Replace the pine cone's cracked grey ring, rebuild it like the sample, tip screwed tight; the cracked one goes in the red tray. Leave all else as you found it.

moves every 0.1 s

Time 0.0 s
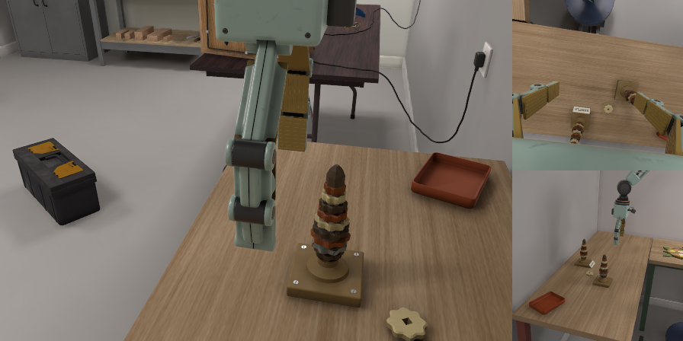C530 R508563351500600500523500597176e423396349

hold
B505500500
B517500500
B531500500
B538500500
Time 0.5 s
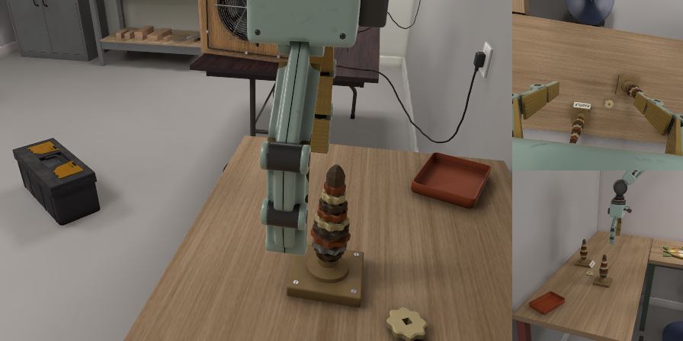C530 R516563349501600500523500597176e429396348

B534500500
B521500500
hold
hold
hold
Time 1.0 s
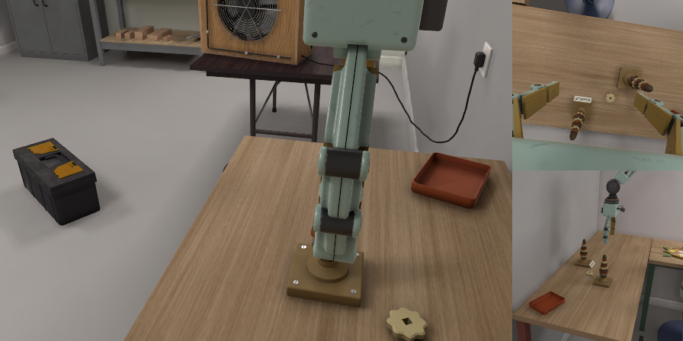C530 R523563347500600500523500597176e440397345

hold
hold
hold
R500500502500504500460
R501500505500510500460
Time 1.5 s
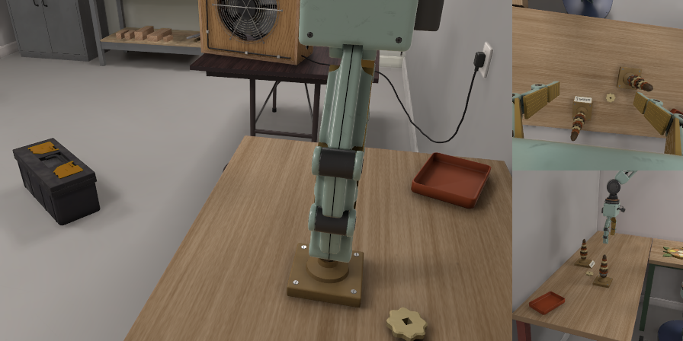C530 R523563348500600500528500596169e439396346

R502500510500519500460
R502500513500527500460
R502499516500533500460
R502499518500535500460
R503500518500536500460
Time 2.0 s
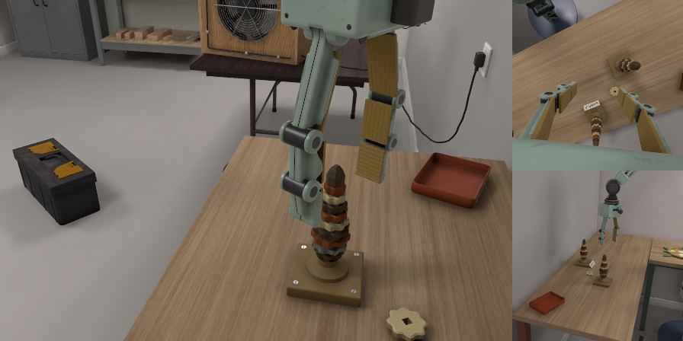C530 R525563356500600499575500566097e440397349

R503500518500536500460
R502499518501536500460
R502499518501536499468
R503499517501536499500
R503500518501536500500
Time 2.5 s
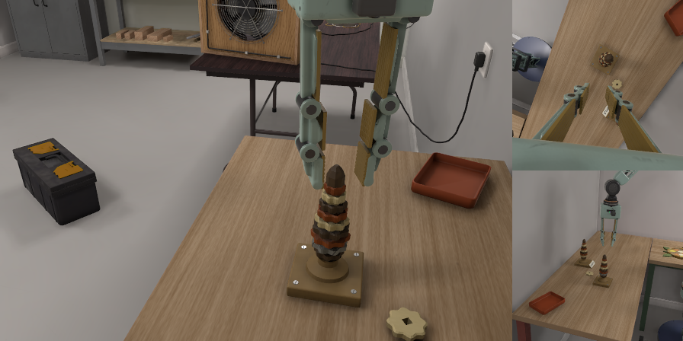C530 R526563365500600499599500510043e440398354

R503500517501536500500
R503500518501536500500
R502499518500537500500
R503499518500536500500
R503499518501533500500
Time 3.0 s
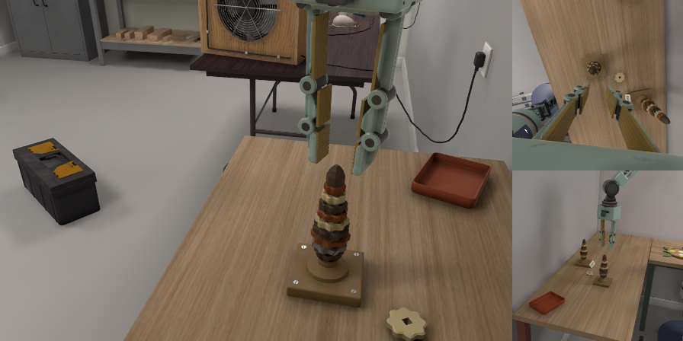C530 R528562376500600499580500439043e442399359

R502499515501530499500
R501500510501522499500
R500500507501514500500
R501501505
R501501504500501500500
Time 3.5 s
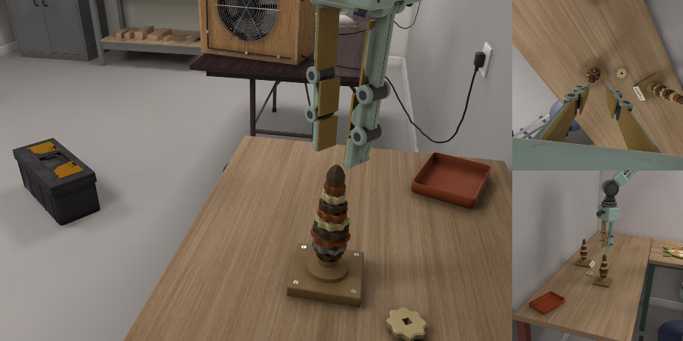C530 R529562380500600500558500419043e442399362

R500500502500500500500
R500500500
hold
hold
hold
R500503504500502500500
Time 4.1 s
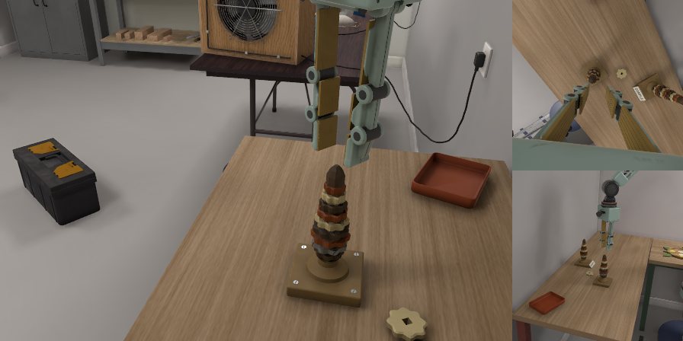C530 R529562380500600500558500419044e442400362

R501506509500504500500
R502513514500507500500
R502519515500510500500
R502524511500510500500
R501524504500509499488
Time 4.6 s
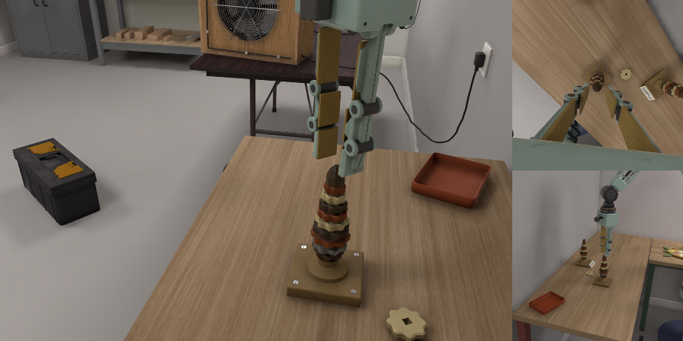C530 R529570387499600499546500411044e448404366

R500518500501506499500
R500511500
hold
R500502500500500500500
hold
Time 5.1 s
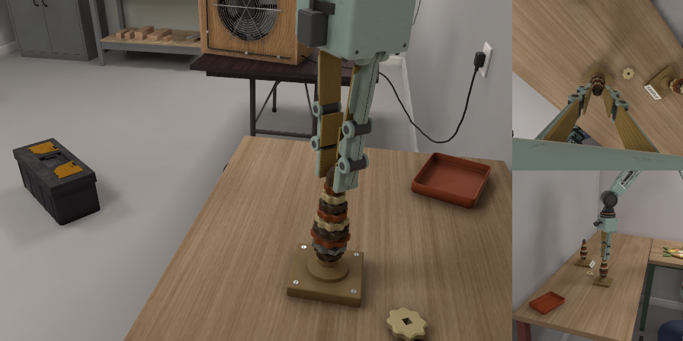C530 R529576387500600500541500409032e450406367

R500500500500500500487
hold
hold
hold
R500500500500500500493
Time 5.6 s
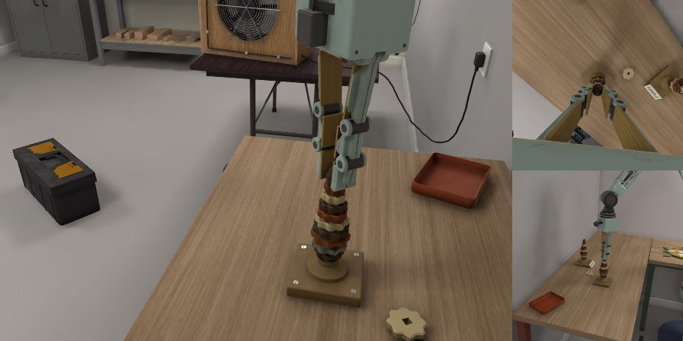C530 R529576387500600500541500409023e450406367

R500500500500500500504
hold
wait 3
R500500499500483500500
R500499499500466500500
R500499500500459500500
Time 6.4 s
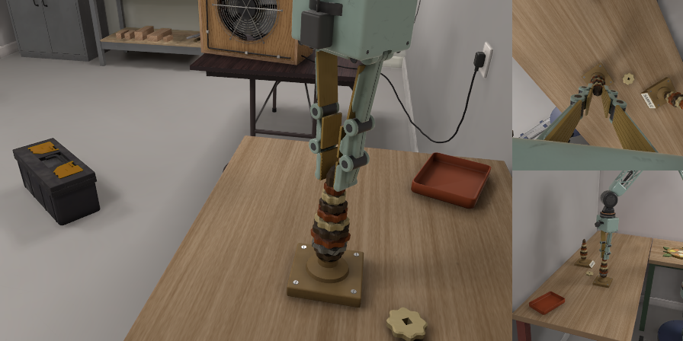C530 R529576387500600500562500422023e450406367

R500499500500459500500
R500499500500459500500
R500499499500459500500
R500499499500459500500
R500499499500459500500
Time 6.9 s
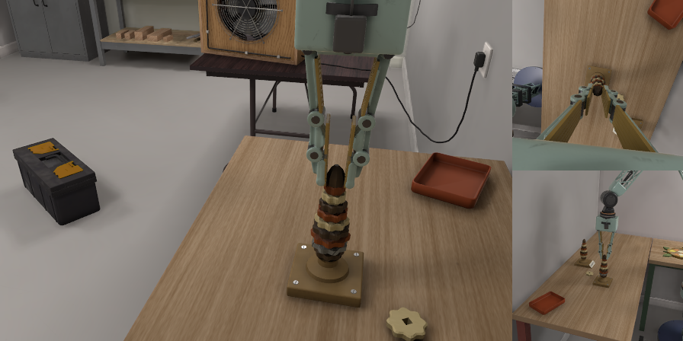C530 R529576387500600500598500481023e450406367

R500499500500459500500
R500499500500459500500
R500499499500460500500
R500499499500460500500
R500499499500459500500
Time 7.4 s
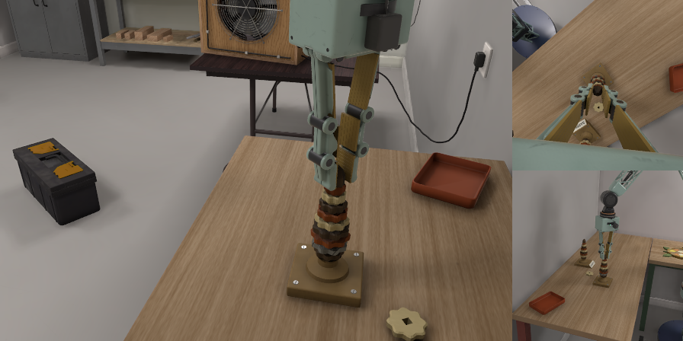C530 R529576387500600500579500561023e450406367

R500499500500459500500
R500499500500459500500
R500499499500459500500
R500499499500460500500
R500499499500460500500
